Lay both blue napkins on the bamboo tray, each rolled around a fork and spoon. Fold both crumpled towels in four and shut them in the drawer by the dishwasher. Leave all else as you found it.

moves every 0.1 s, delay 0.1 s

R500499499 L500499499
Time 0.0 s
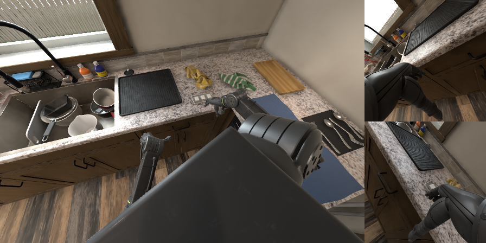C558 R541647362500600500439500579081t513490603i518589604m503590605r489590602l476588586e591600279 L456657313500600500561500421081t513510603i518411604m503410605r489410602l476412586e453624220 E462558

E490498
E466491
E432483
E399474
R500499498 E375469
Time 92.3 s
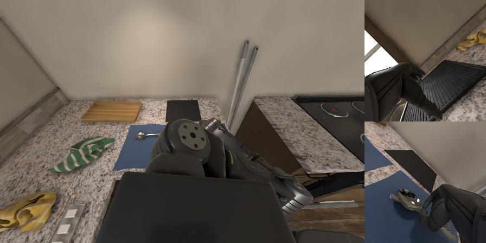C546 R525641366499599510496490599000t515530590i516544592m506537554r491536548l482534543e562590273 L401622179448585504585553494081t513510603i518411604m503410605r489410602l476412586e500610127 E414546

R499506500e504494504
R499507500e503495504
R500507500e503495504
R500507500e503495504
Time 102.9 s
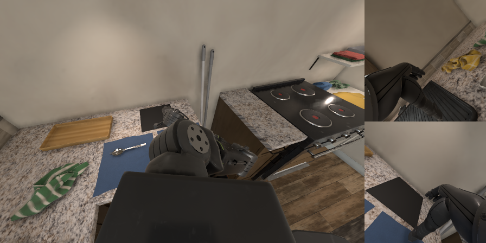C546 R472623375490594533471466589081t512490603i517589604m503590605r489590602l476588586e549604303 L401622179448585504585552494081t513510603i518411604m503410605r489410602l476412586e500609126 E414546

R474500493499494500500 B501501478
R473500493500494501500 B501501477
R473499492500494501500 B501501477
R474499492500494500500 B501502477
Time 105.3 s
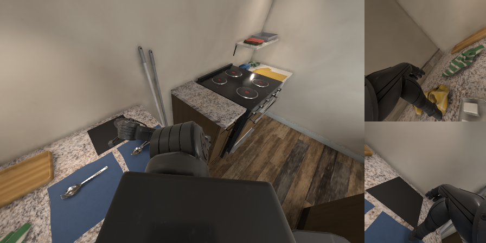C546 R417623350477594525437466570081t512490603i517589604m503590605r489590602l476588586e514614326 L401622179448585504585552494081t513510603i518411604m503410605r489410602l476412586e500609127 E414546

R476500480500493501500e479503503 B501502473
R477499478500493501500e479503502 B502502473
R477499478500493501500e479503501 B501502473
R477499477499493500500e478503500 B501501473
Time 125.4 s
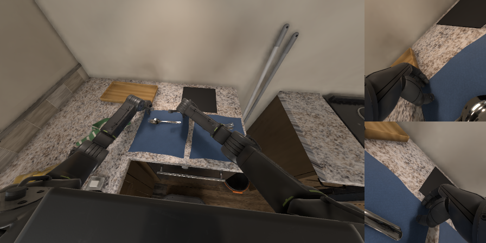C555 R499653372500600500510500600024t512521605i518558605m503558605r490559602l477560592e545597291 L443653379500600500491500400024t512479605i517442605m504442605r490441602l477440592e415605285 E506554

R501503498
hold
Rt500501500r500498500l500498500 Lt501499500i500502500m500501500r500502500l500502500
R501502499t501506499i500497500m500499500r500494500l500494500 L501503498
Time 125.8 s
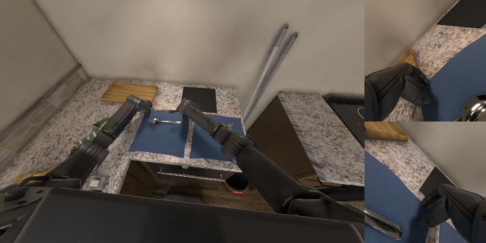C555 R499653373500600500510500600024t512521605i518558605m503558605r490559602l477560592e545597291 L443654380500600500491500400024t512479605i517442605m504442605r490441602l477440592e415605286 E506554

R501502498t501513496i500493498m500497499 Lt501497500i500503500m500502500r500502500l500502500
Rt502523492i500488497m500494498 L500503497t501492499r500505500l500505500
R501502497t503529486i499484494m500491497r500498500l500498500 L500502497t502480494i500509497m500504498
R500501497t503523488i499487495m500492498r500498500 L500502497t504469487i500515495m500508497r500505500l500505500
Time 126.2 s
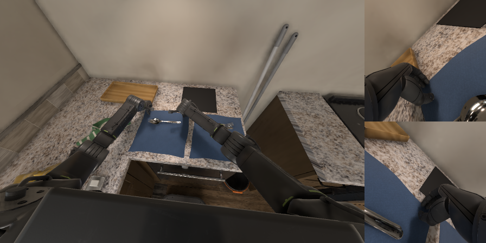C555 R499654373500600500510500600007t513533601i518552604m503555604r490553602l477554592e545598291 L443653380500600500491500400020t512477604i517445605m504444605r490444602l477443592e415605286 E506554

R500501497i500489496m500494499r500497500l500497500 L500502496t504470484i499517494m500509497
R501501497t502512494i500489496m500495499r500497500l500497500 Lt503481489m500507498r500503500l500503500
R501501496r500497500l500497500 L501501496t503487492i499512495r500503500l500503500
R501501496m500496499r500497500l500497500 L500502497t503487493i500513495m500504499r500503500l500503500
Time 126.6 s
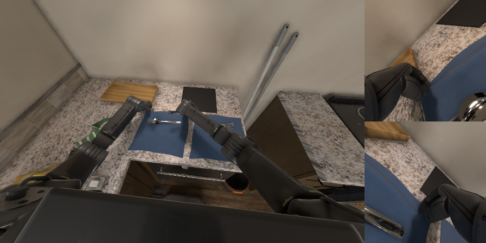C555 R499654372500600500510500600000t514545597i518547603m503548603r490550602l477552592e546598290 L443654379500600500490500400000t513455597i517452603m504452602r490449602l477448592e415605285 E506554

R501502497t503511494i499488496r500497500l500497500 L500502497t499515507i501496502m500496503r500501500l500501500
R501502497t503511495 L500502497i501499502m500498503
Rt503513493i499486495m501495498r500498500l500498500 L501502496t500512506i500500502m500500503r500501500l500501500
R502503497t503515491i499484494m501494498r500498500 L501503497i500501501l500501500
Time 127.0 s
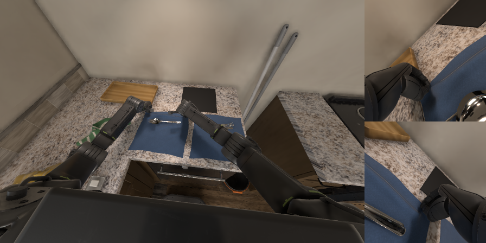C555 R499654371500600500510500600000t513545598i517548604m503547603r490547602l477548592e546598290 L443654378500600501491501400000t512463602i517451604m503451604r490451602l477450592e414605285 E506554

R502503497t504516490i500483493l500498500 L501504496t501493498i500502499m500501499r500503500l500503500
R502503497 Lt503478491i500509496m500504498r500504500l500504500
R502503497i503482492m501493497r500499500 L500503497t505468482i499515493m500507496
Rt505516490 L500502498t504472483i499514493
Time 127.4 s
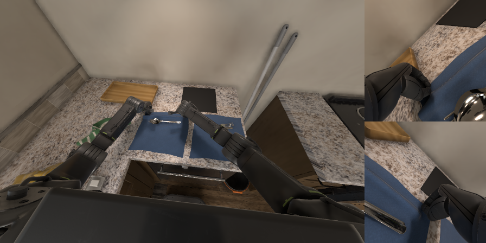C555 R499654371499600501510499600000t512546598i514549604m503545603r490545602l476546592e546599290 L443654378500600501490501400000t513462602i518454604m503454604r490454602l477453592e414606285 E506554

Ri502481492r500499500 Lt505476484
R500500500500500500500t499488506i500500501m500502502r500498500l500498500 L500500500500500500500t502509505i502498502m501499502r500502500l500503500
Rt500491506i500498501m499499502r500495500l500495500 Lt502506505i502500502m501502502r500505500l500505500
R501500500i502497501 L500500500t502504503i502501501m501503501l500505500
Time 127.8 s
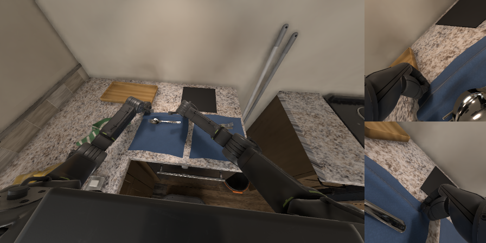C555 R499653371499600501510500600000t513545599i516549605m504544603r490544602l476546592e546599290 L443654378500600501490501400000t511457601i516453604m503455604r490456602l477455592e414606284 E506554

Rt500495504i500494500m500497501r500496500l501496500 Lt501498500i500504500m500504500r500504500
R501501499t500498502i500493499m500495500 Lt501497500i500505500m500505500
Rt500501501i500492498m500495500 Li500505500m500505500
Ri500492497r500499500 Li500506499m500505500
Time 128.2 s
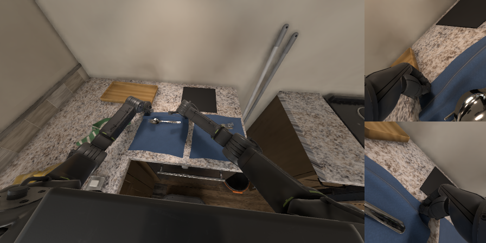C555 R499653371500600501510499600000t513540604i518546607m503542606r490539602l477541592e547599290 L443653378500600501490501400000t512462605i518455606m503458606r490461602l477460592e414606284 E506554

Rt502513495i499489496m501496498 Lt502488496i499507497m500503498
Rt504528486i497481492m501492495 Lt503474488i498514494m501506496
Rt506536478i496477489m502489494 Lt506462478i497520490m501509494
Ri496477488 Lt507462477i498521489m501510494
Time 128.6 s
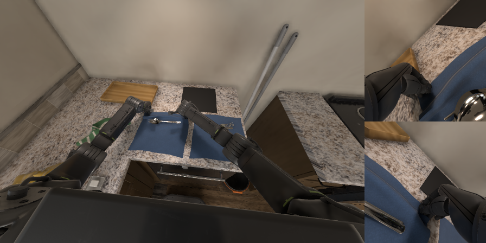C555 R499653371500600501510499600000t513542604i519544606m504540606r490538602l477540592e547599290 L443653378500600501490501400000t511462605i517457605m503460605r490462602l477460592e414606284 E506554

Rm500489494
Ri496479488 Lt507465478
hold
Ri496479489
hold
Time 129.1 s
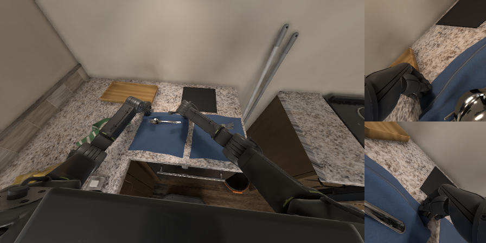C555 R499653371500600501510499600000t512546602i519542605m503538605r490538602l477540592e547599290 L443654378500600501490501400000t512458604i518459605m504460605r490462602l477460592e414606284 E506554

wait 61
Rt506528481i496480489 Lt507466479i497518490
Rt505522487i497484492m501494496r500502500l499501500 Lt505473485i498514493m500507496r500498500l500498500
R500501499501500500500t502508496i498490496m500498498l500501500 L501501499501500500500t503487494i498507497m500503498
Rt501489502i499502500m500508501r500509501l500506500 L501502499t501507500i500494500m500494500r500495499l500492500
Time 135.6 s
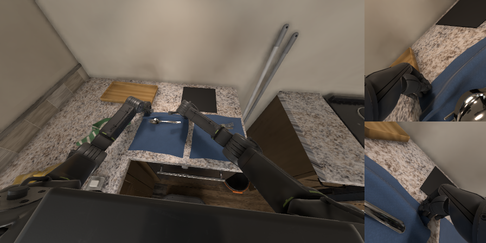C555 R499653371500600501510499600000t512547602i519542605m503537605r490539602l477541592e547599290 L443654378500600501490501400000t511457604i518459605m503460605r490461602l477459592e414606284 E506554

R501502499t501486503i499504501m500504501r500503500l500506500 Lt502509501i500494501m501496501r500495500
R501501499501500500500t501487502i499504499m500508501r500506500 L500502499501500500500t502510501i501494500m500494501r500493500l500494500
Rt501489503i499505500m500503501r500500499 Lt502507502m500498501r500497501l500499500
R501502499501500500500t501488503i499507499m500508502r500505500l500504500 L501501499501500500500t502510501i500491500m500491500r500493500l500495500
